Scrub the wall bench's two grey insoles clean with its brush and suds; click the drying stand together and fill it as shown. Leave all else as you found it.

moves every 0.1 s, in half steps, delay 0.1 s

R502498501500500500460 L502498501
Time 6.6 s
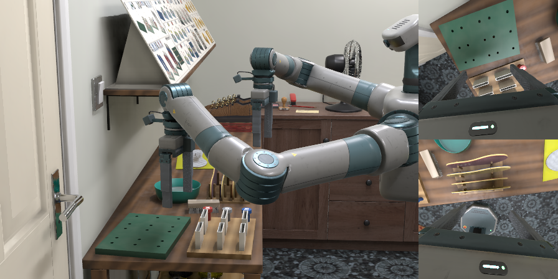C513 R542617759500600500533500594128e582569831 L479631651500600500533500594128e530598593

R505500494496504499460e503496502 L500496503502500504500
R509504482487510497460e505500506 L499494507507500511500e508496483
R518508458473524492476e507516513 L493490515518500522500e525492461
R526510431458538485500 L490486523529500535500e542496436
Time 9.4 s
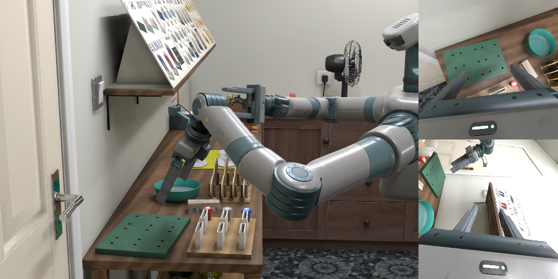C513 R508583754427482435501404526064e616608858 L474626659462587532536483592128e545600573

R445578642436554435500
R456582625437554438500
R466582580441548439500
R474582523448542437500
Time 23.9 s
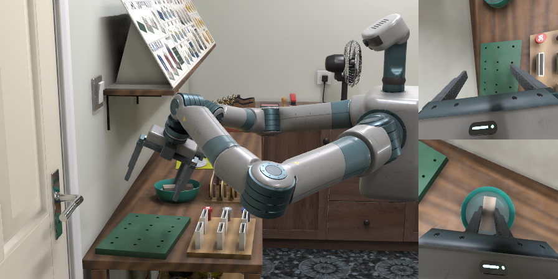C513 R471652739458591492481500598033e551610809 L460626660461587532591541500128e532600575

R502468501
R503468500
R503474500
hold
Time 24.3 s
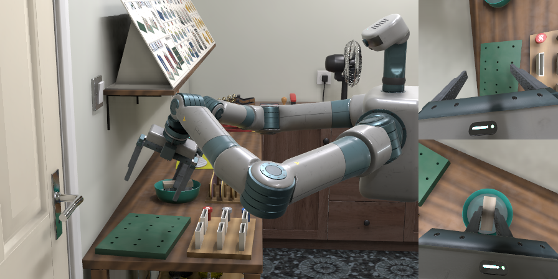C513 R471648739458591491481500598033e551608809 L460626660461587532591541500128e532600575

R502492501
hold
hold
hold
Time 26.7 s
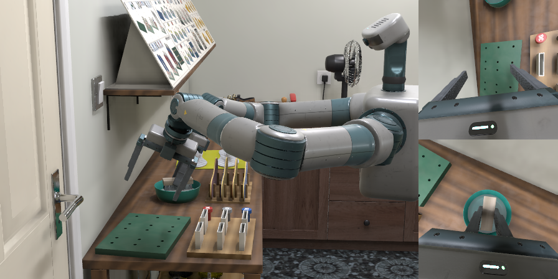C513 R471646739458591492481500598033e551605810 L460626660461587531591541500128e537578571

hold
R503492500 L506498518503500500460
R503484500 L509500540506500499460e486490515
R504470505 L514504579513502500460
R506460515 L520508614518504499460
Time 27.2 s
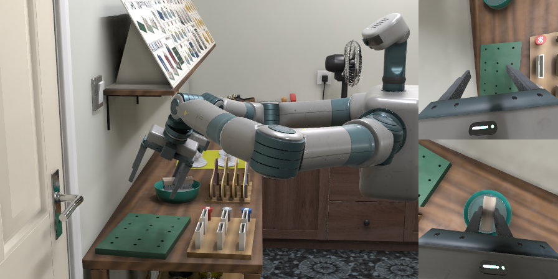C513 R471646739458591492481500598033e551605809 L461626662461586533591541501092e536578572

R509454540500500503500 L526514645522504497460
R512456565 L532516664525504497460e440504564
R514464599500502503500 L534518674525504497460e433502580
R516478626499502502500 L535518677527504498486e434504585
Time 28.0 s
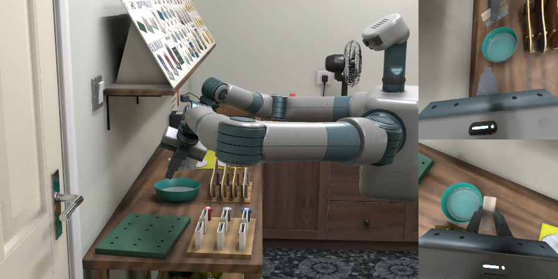C513 R474637767457590491482501598033e562602829 L469632714466576555593536507000e517578595

R512508664501502498500 L520512670520506488500e443520625
R514510668501502498500 L519508667518508486500e449522630
R513508665501502498500 L518506669515508484500e455524635
R512506667 L516506668514508483500e462526643
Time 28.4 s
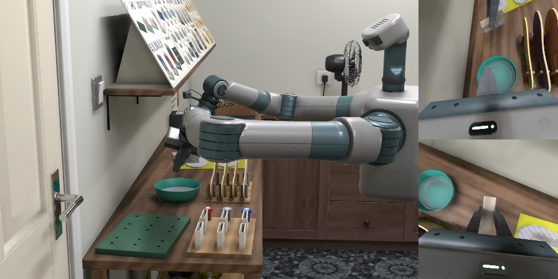C513 R475638795458590492482501598033e574603842 L472635743474572565596528507000e507581616

R513506665 L518506669512508481500e470528649
R513506665502502501500 L518508666511508483500e479532651
R513504665502504501500 L522506664511510483500e488538653
R513504665 L523506662509510485500
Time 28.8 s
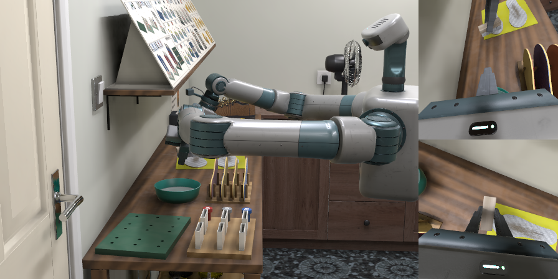C513 R477640823459591492483501599033e584603850 L475636771486570570598517503000e501585640

R515504664 L527508663509510485500
R515508664501502498500 L530510663507508485500e520546663
R512508664 L536514662508508486500e530544666
R511508661503504500500 L539516655507508488500e541538662
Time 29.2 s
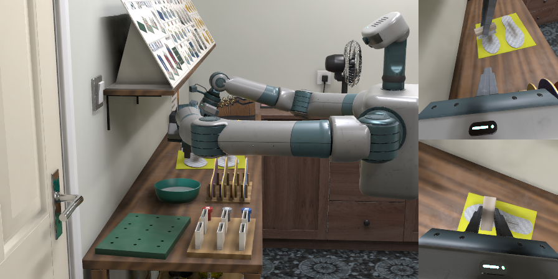C513 R479642852459591492484501599033e590602854 L479638799497567574600507498000e502592666

R512506651 L536520632506506492500
R511506633 L533520604505504494500
R508504600 L521518564
R506502568504502501500 L511514534
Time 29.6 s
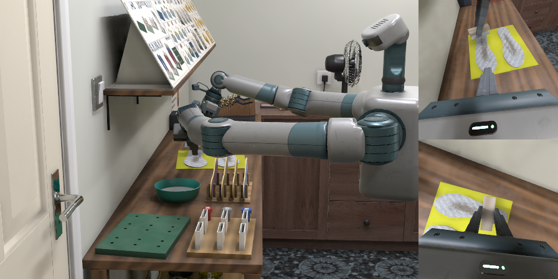C513 R481644879459591493485501599033e587599853 L485642824505565576600500493000e508598691

R503500535 L504508511502500501500
hold
L501498498
hold
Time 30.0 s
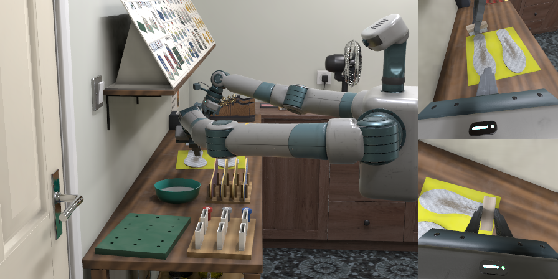C513 R481644888458591494486500599033e583596851 L487644828505564576600500493000e511600696

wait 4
R502496494 L501496496
R502494491 L501496493
hold
hold
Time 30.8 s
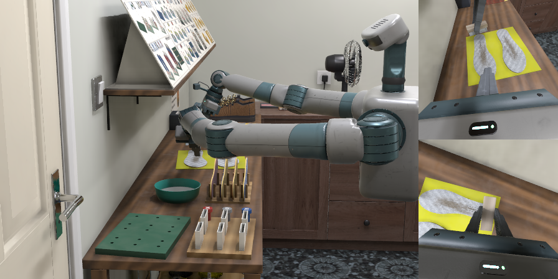C513 R481644888458591495486500599033e583596851 L486644828505564576600500493000e510600696

R504496495
hold
hold
R503504490 L501504498
R502510481 L500512503
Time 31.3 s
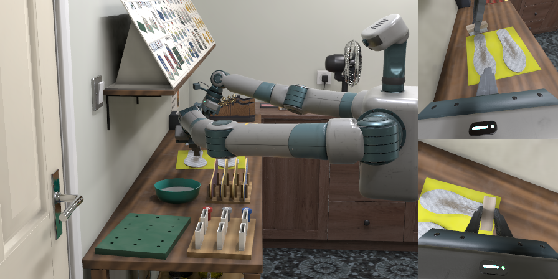C513 R481644887458591495486500599033e584596851 L486644828505564576600500493000e510600695

R502522471e506518505 L500526510
R501530466499500502500e509524507 L501536516
R502532471e509522505 L501540516
R502530481 L500538510
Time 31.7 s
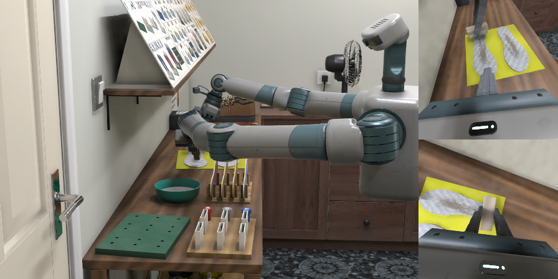C513 R481649883458591495486499599033e586599852 L486649830506564576600500493000e512602698

R503520490 L499530504
R502514494 L502522501
L501516498
L502510497
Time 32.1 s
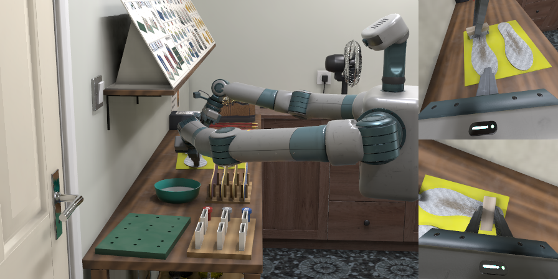C513 R481652882458590494486500599033e588602853 L486654831505564576600500493000e514606700

L502508497
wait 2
L501512496
R502502494 L501516496
R502504478 L501520496
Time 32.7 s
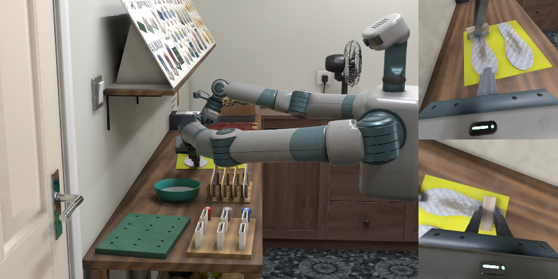C513 R481652882458590494486500599033e588602853 L486654832505564577600500493000e514607700

R502506456 L501522496
R502506420
R503506388
R505504370
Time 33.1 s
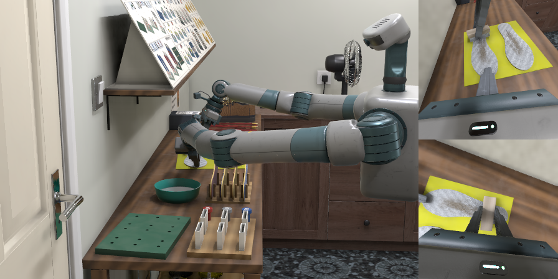C513 R481652876458590495487499599033e590604854 L486654832505563578600501493000e514608700

R504504361e513518505
R504504361
R504504368
R505504400
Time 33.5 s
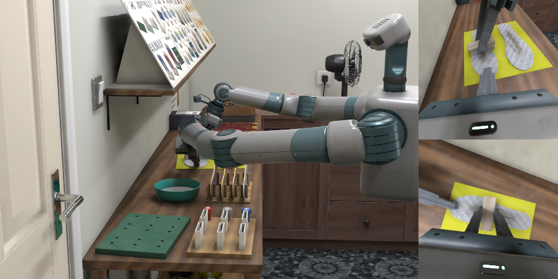C513 R482652855458590495487499599033e594607856 L486655832505563578600501493000e514608700

R503504441
R502504491
R499504530
R499504560
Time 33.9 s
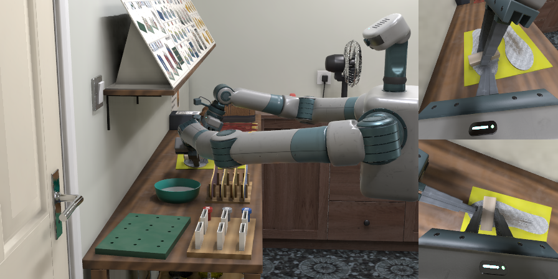C513 R482652842458590495486500599033e594608856 L486655832505563578600501493000e514608700

R500504568
R500504523
R501504466
R502504436
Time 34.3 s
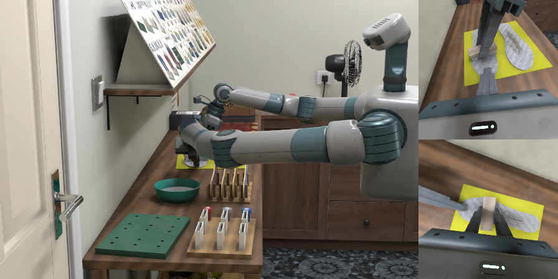C513 R482652851458590494486501599033e594608856 L486655832505563578600501493000e514608700

R501504440 L502522494
R500504474e492498497
R500504510
R499504557
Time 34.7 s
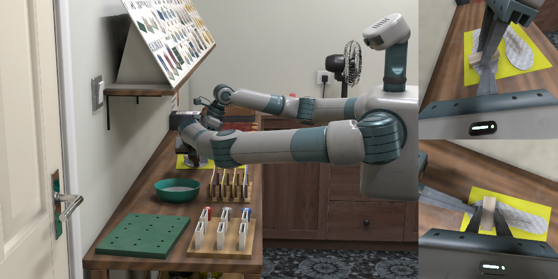C513 R482652843458590495487499599033e594609856 L486655832505563578600501493000e514608700

R498504600
R496504629
R497504637
R497504637
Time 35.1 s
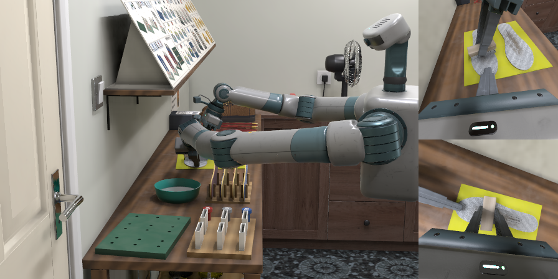C513 R482652855458590493486501599033e594607856 L486655831505563578600501493000e514608700

R498506633
R498506600
hold
R501504488
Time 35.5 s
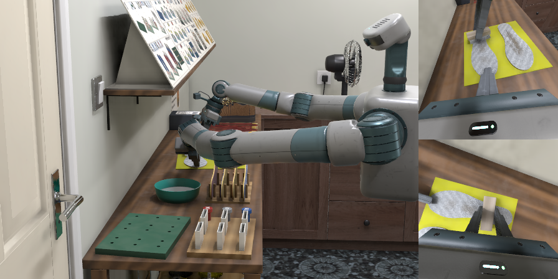C513 R481652876458590493486501599033e589604854 L486654831505563578600501493000e514608700

R504504430e523512513
R506504385e526520515
R505504367e520516510
R505504360
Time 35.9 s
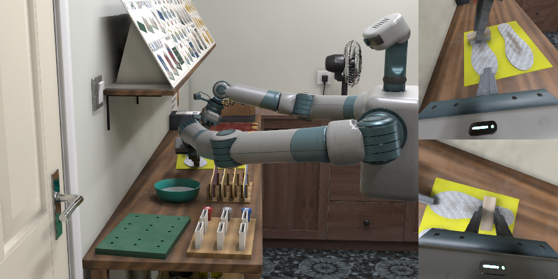C513 R481652870457590495487499599033e592605856 L486655832505563578600501493000e514608700

R505504364
R505504382
R503504408
R502504448
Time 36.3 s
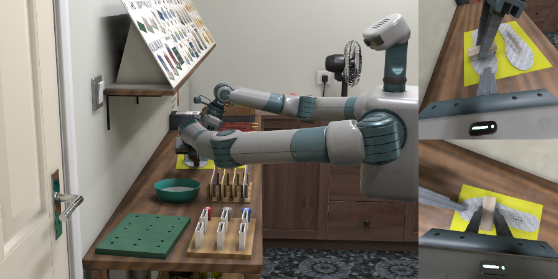C513 R482652848457590495487499599033e594608856 L486655832505563578600501493000e514608700

R501504488
R499504540
R499504576
R499504573
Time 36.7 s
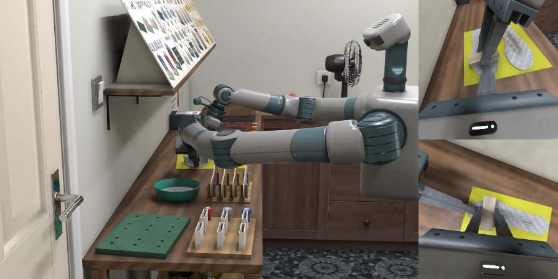C513 R482652844458590494486500599033e594608856 L486655832505563578600501493000e514608700

R501504544
hold
hold
R500504503501500498500
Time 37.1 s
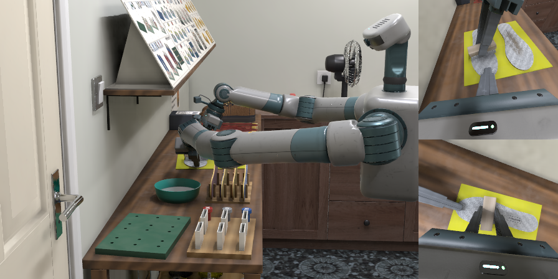C513 R482652853458590494486500599033e594608856 L486655832505563578600501493000e514608700

hold
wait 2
R501504486
R502504468
R501504440
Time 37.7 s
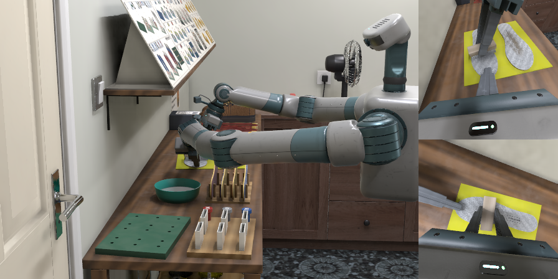C513 R482652853458590494486500599033e594608856 L486655832505563578600501493000e514608700

R502504426e494502495
R501504440
R502504474
R501504528
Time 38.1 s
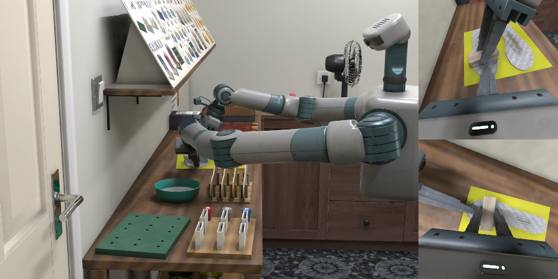C513 R482652843457590495486499599033e594608856 L486655832505563578600501493000e514608700

R498504574
R497504614
R498504630
R497504637
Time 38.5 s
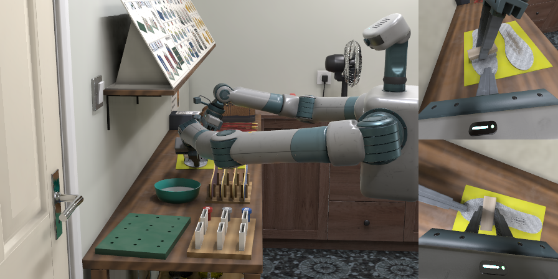C513 R482652851458590493485501599033e594607856 L486655831505563578600501493000e514608700

R497504634
R497504622
R499504596
R501504534
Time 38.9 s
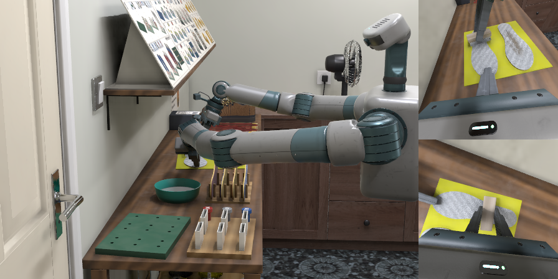C513 R481652873458590493485501599033e590605854 L486655831505563578600501493000e514608700

R504504472
R504504414e525514514
R504504381
R505504367
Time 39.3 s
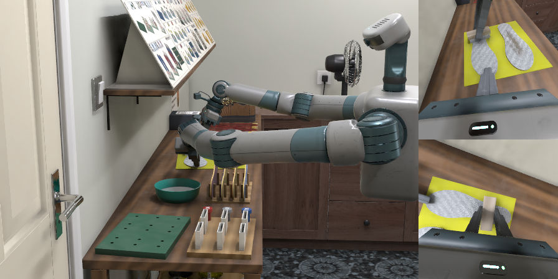C513 R481652874457590495487499599033e591605855 L486655832505563578600501493000e514608700

R506504362
R506504368
R505504380
R504504414
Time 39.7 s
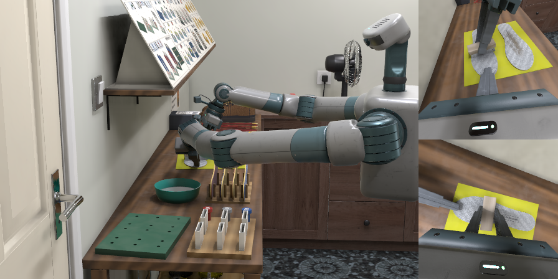C513 R482652852457590495487499599033e594607856 L486655832505563578600501493000e514608700

R502504458
R502504514
R501504554
R500504568e500486503
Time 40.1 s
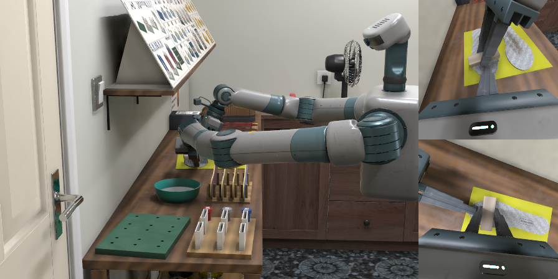C513 R482652842457590494486500599033e594609856 L486655832505563578600501493000e514608700

R499504553e497490500
R501504496
R501504443
R501504430
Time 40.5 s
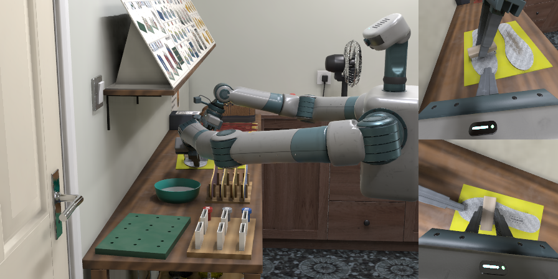C513 R482652851458590494486500599033e594607856 L486655832505563578600501493000e514608700

R501504450
R500504500
R499504540
R499504583
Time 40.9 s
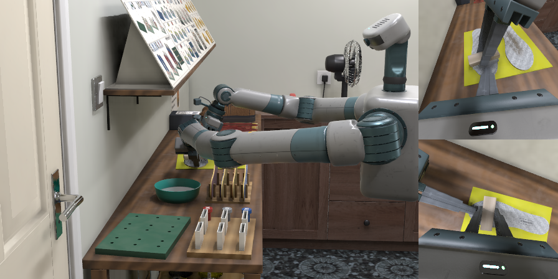C513 R482652842457590494486500599033e594608856 L486655832505563578600501493000e514608700

R497504614
R499504631
R497504637
R498504636
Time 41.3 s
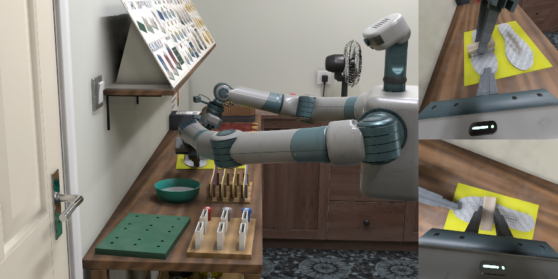C513 R482652858458590493485501599033e593607856 L486654832505563578600501493000e514608700

R498504626
R498504590
R499504553
hold
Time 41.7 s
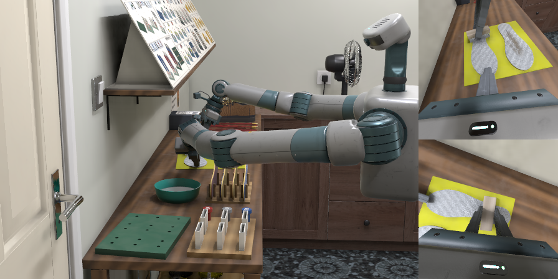C513 R481652879458590493485501599033e588604853 L486655832505563578600501493000e514608700

hold
hold
hold
R502496501 L502516497
R503484500 L502508497496500499500
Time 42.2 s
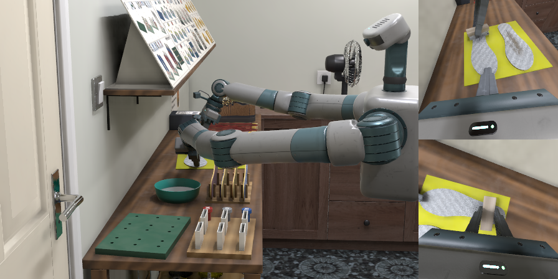C513 R481652881458590494486500599033e587603852 L486655832505563578600501493000e514608700

R501460498500500500500e498474499 L505492496497500500500
R502438494 L511474496
R502432494 L528456494500500500500
R505444494499498502500 L545444492e486462479
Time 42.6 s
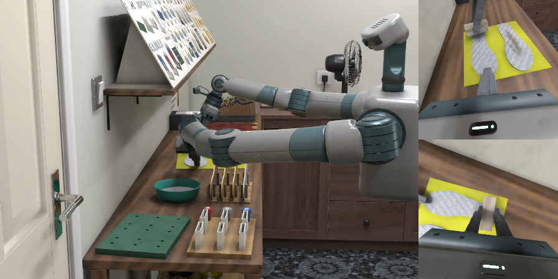C513 R481646882458590494486500599033e588600853 L486653832505563577600500493000e513607700

R502464494 L563450491503500500500e483460476
L570458491
L563472494
L549480493
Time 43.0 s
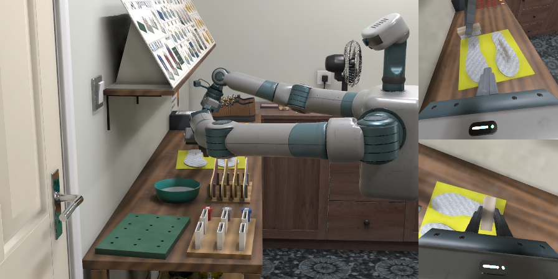C513 R481641881457590493485501599033e587596853 L496645831505562578600501493000e510600695

hold
L514494495
hold
L504498498
hold
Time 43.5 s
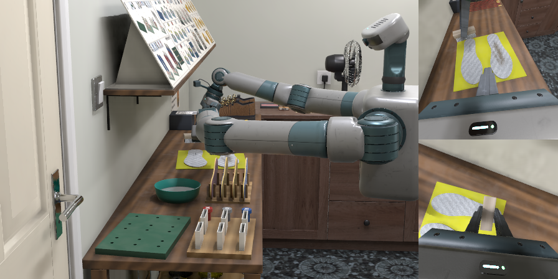C513 R481641881457590493485501599033e587596853 L500643830505562578600500493000e509597693

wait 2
R502496481 L501490483497500500500
R501496460 L501480463493500499500
R498494425 L501464427487498500500
R495492392 L501452394483496499500e473436431
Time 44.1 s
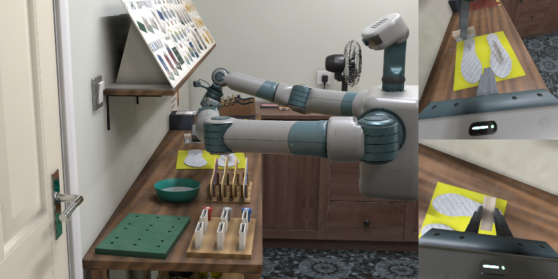C513 R481641879457590493485500599033e588597854 L501642829505564577600500493000e509596692

R494492361 L503446363478492498500e471418404
R493492343498498499500 L506444342475490496500e475412392
R492494331 L510450331474488495500e482418387
R490494330 L511454326471488495500e490422383
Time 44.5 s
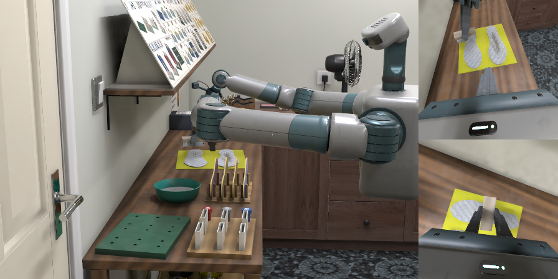C513 R479640859457590494485500599033e591600855 L501634809502571570600499497000e504583676

R490494327 L511460323469488494500e497428386
R490494330500498500500 L511466323469488494500e503436388
R490494330500496500500 L509474322469486494500e509444388
R489494332 L509482319468486495500e514452391
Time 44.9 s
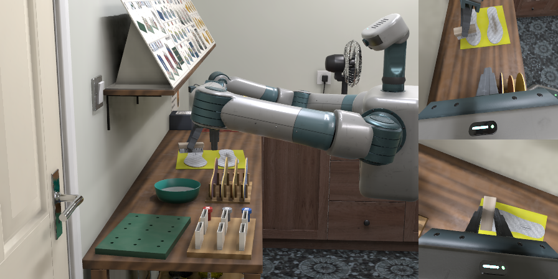C513 R478639830458590493485500599033e586602852 L502627780500582558600496506000e503569655

R490494330 L509488317468486495500e519456391
R490494330 L510494315467486497500
R490492330499498502500e430494437 L511498313467486497500
R490492330 L514504316467484497500
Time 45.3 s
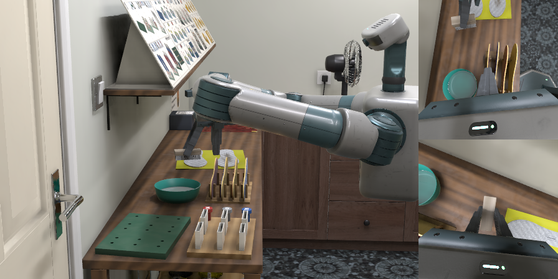C513 R476639802458590493483500599033e577603844 L504625750497590543599496515000e506561636

R491492333500498503500 L512506325468484498500e532482401
R491492333 L512508342471486498500e532486411
R490492335 L510510376476490499500
R490494337500498500500 L508508412483492499500
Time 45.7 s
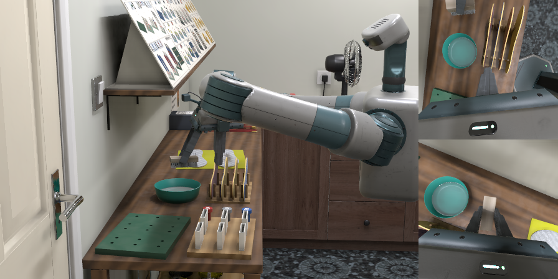C513 R474638773457590493483499598033e564602832 L506626720494596527597499524000e512557617

R489498352 L506506454
R488504369500498497500 L503502480
R491506401
R493506434500498497500 L503498500
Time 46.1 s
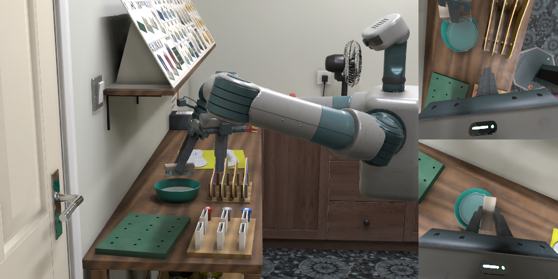C513 R472638747457590493482499598033e553601815 L506627709494598520596500528000e514557611

R497502468
R500500487
hold
hold
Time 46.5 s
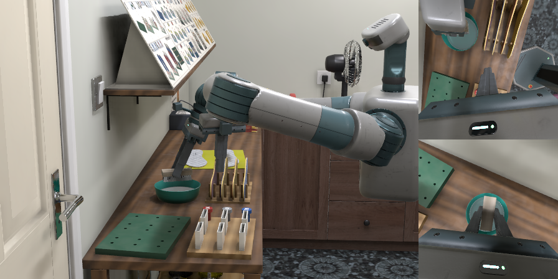C513 R471639739459591493481499598033e549601808 L506627708494598519596500528000e514557611

hold
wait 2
R504498505 L504498505
hold
L504500505
